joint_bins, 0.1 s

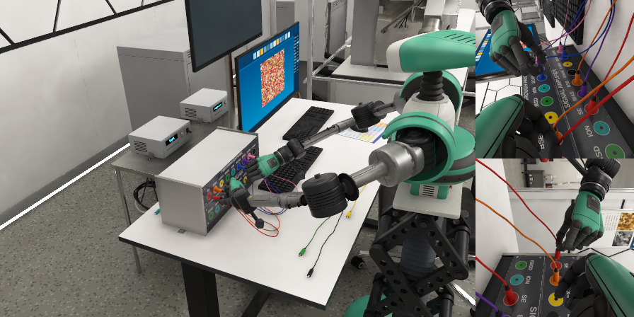R joints 58 26 -78 82 28 -9 -21, 601 68 146, 81 20 -56, -4 96 28, 8, tips 17 31 106, 18 64 108, 6 43 74, -10 40 66, -22 39 59. L joints 83 56 -109 82 14 19 1, 628 221 154, 85 -9 -52, 5 99 -10, 0, tips 18 -40 107, 19 -52 109, 7 -45 63, -10 -43 56, -22 -42 51. Torso joints 347. Base. Camera -37 1357 1031, 41 -78 -48, -90 -43 -6

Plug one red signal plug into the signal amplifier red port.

128 128 128 128 128 128 128 22 128 128 128 128 128 128 128 128 128 128 128 128 128 128 128 128 125 128 125 128 129 129 0 128 128 128 128 128 128 128 128 128 128 128 128 128 128 128 128 128 128 128
